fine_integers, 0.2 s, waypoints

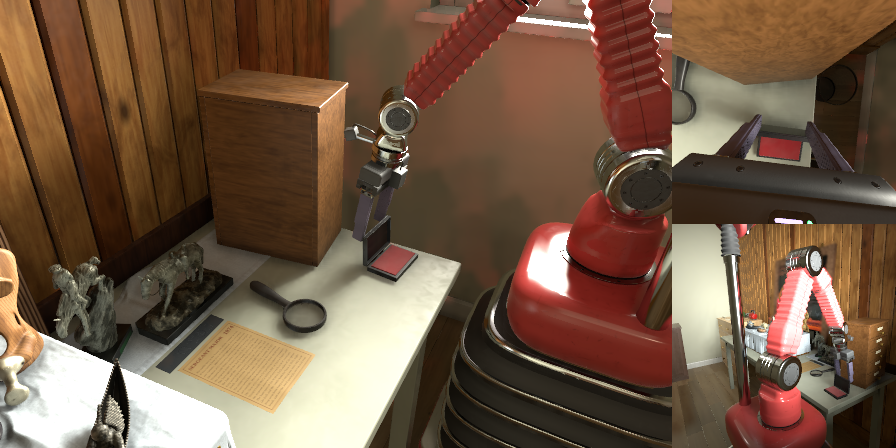R 488 97 822, 17 -2 -98, -10 -100 0, 82. Camera 124 983 1416, 38 -76 -53, -89 -46 2
48752,9740,82198,31145,-1516,2712,8186

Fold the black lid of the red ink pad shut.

46958,9901,82291,31198,-1652,1913,8187
